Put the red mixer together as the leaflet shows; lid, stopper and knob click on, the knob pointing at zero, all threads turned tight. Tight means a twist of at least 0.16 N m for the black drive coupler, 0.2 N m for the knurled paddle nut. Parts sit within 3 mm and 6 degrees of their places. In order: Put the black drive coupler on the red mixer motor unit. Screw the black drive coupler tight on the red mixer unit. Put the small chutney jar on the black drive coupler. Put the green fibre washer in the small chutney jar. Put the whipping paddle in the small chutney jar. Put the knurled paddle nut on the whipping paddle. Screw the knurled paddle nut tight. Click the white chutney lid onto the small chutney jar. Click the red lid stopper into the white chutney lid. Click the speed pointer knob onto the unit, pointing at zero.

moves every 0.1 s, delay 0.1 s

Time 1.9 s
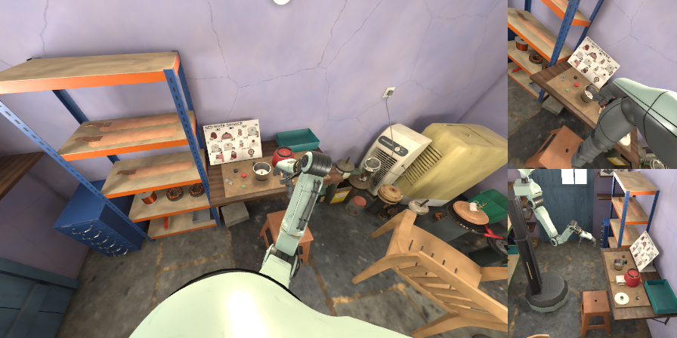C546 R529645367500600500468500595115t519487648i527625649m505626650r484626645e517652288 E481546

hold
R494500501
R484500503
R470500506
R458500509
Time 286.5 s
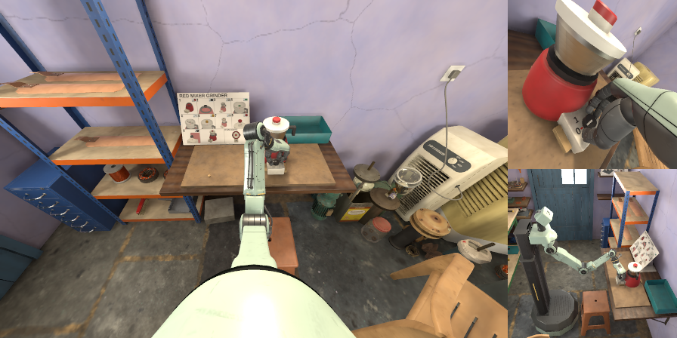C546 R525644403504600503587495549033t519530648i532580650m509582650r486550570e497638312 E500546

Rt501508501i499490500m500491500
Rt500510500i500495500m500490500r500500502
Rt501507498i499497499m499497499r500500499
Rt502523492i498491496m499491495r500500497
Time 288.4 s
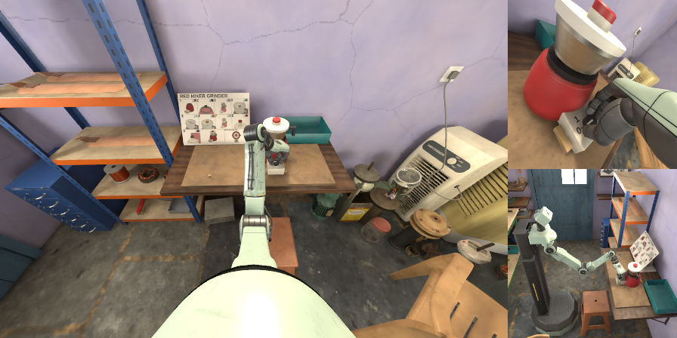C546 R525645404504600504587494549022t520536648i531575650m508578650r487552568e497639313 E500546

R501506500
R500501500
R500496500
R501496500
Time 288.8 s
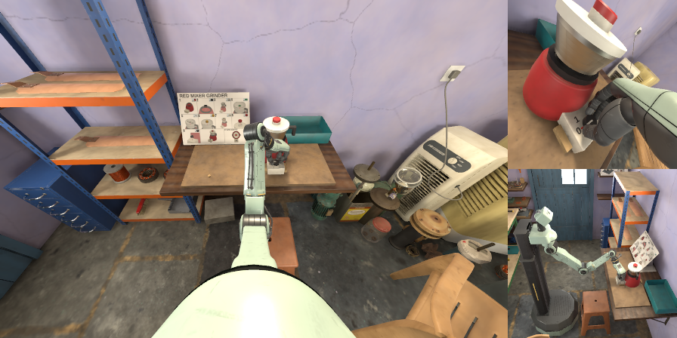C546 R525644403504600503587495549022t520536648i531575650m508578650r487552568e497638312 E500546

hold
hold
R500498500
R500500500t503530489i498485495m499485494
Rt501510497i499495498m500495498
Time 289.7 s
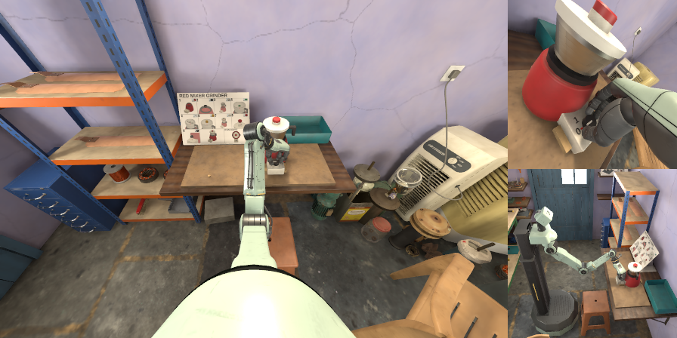C546 R525644403504600503587495549027t520533649i531577650m508580650r487552568e497638312 E500546

Rt500498500i500503500m500503500
Rt500497500i499504500m500504500
hold
Ri500502500m500500499r500499503
R500499500t500499500i500502500m500500499r500499506
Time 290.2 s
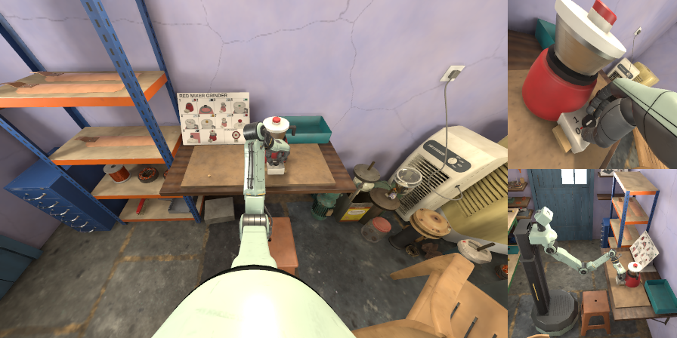C546 R525644402504600503587495549033t519530649i530581650m508583650r487552568e497638312 E500546

R500492500t500498500i500502500m500501500r500499506
R500484500r500499506
R500480500t500499500r500498505
R500482500r500498505
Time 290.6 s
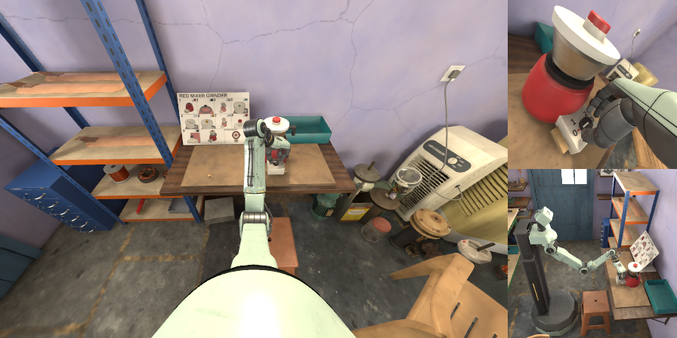C546 R525639402504600503587495549036t519528649i530583650m508584650r487550576e497637314 E500546

R500487500
R500493500
hold
R500499500
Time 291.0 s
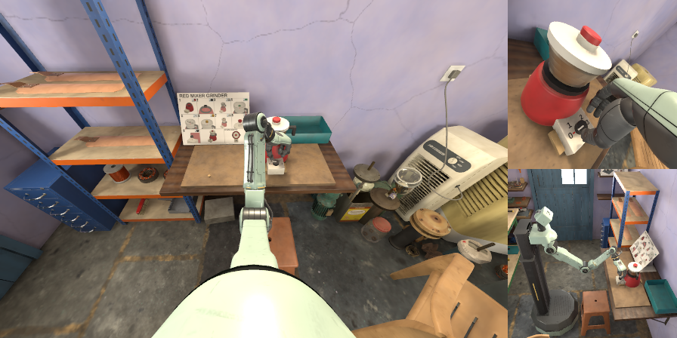C546 R525634402504600503587495549036t519528649i530583650m508584650r487548580e497634316 E500546

R500499500
hold
hold
hold
R490498498500496500500t500497500i500503500m500503500
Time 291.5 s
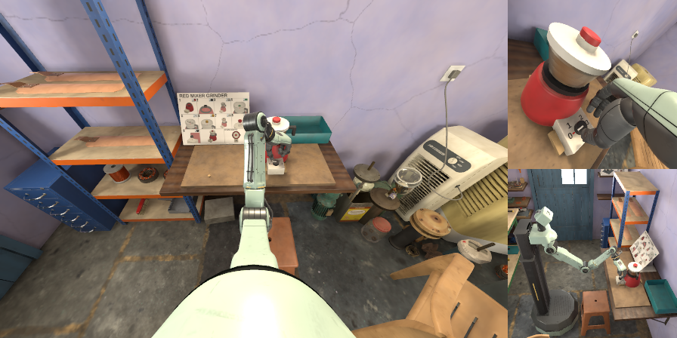C546 R525634402504600503587495549036t519528649i530583650m508584650r487548580e497634316 E500546

R479496495500490500500t500494500i500507500m500506500
R468494491499485500500t500491500i500510500m500509500
R460492488499481500500t500491500i500509500m500509500
R456492487499479501500
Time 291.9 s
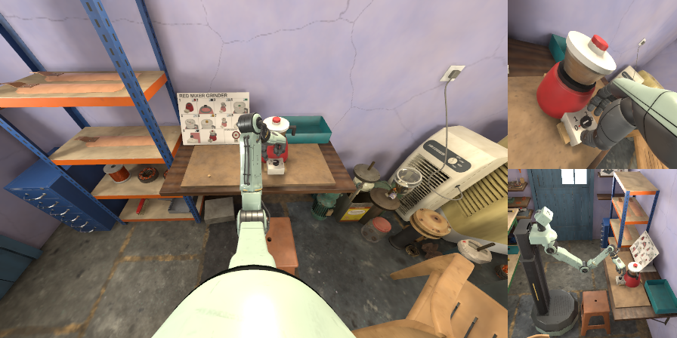C546 R516632400504600503579495561048t519523649i530590650m508590650r487548580e494636314 E500546

R458492488499480501500
R467494491499484501500
R477496494499489501500
R489498497
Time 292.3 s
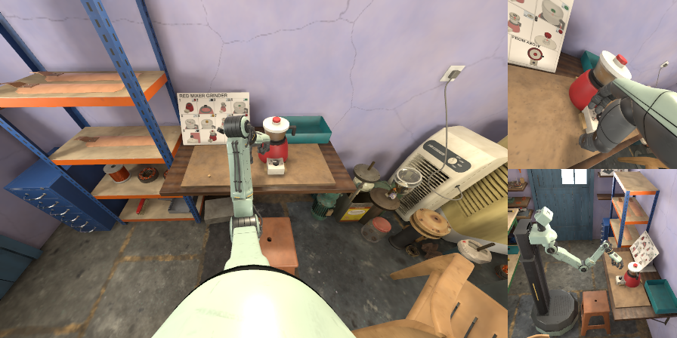C546 R498629395503600503558496581059t519517649i530595650m508596650r487548580e489639311 E500546

R497499499500499501500
R500500500
hold
hold
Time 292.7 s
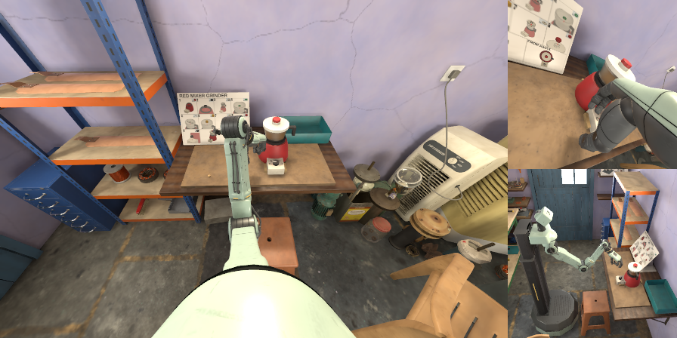C546 R495629395502600503555496584059t519517649i530595650m508596650r487548580e488639311 E500546

hold
hold
hold
hold
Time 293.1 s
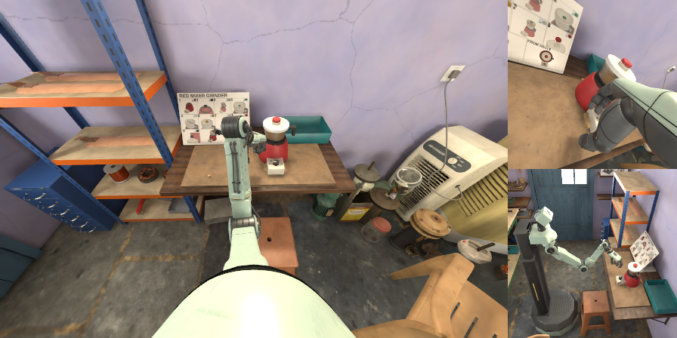C546 R495629395502600503555496584059t519517649i530595650m508596650r487548580e488639311 E500546

hold
hold
hold
hold
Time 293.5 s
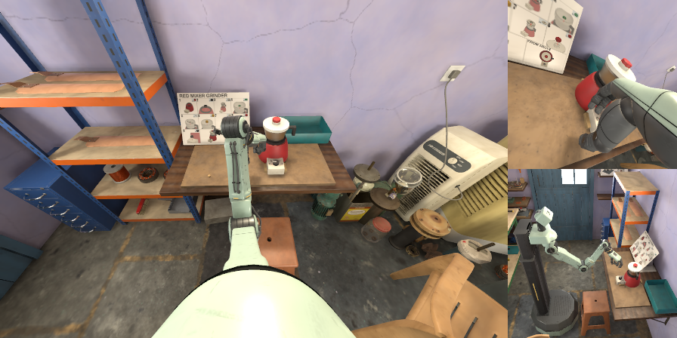C546 R495629395502600503555496584059t519517649i530595650m508596650r487548580e488639311 E500546

done
